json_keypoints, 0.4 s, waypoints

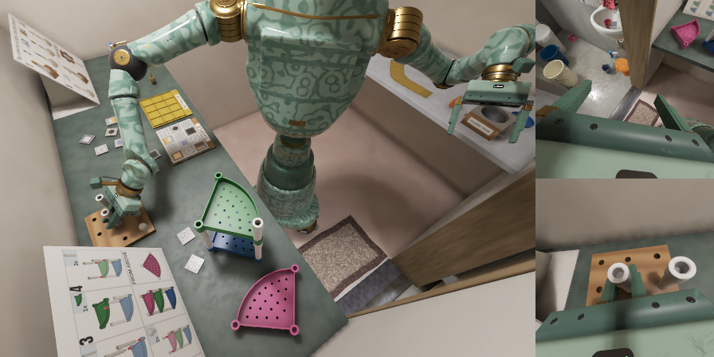R 571 -534 53, 60 -48 -63, -63 -78 0, 17. L 307 442 340, 74 -8 -67, -36 -89 -29, 110. Base. Camera 803 -25 754, -56 -6 -83, -15 99 3
{"right": {"points": [499.0, -476.2, 129.3, 582.8, -520.0, 53.2, 559.6, -548.7, 53.1]}, "left": {"points": [218.0, 451.0, 419.7, 283.8, 384.3, 320.4, 330.1, 499.6, 358.7]}, "base": [0.0, 0.0, 0.000]}

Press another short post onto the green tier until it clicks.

{"right": {"points": [499.0, -475.0, 146.8, 577.8, -525.1, 70.8, 565.0, -540.9, 70.7]}, "left": {"points": [217.8, 451.3, 419.6, 283.6, 384.5, 320.4, 329.9, 499.8, 358.7]}}
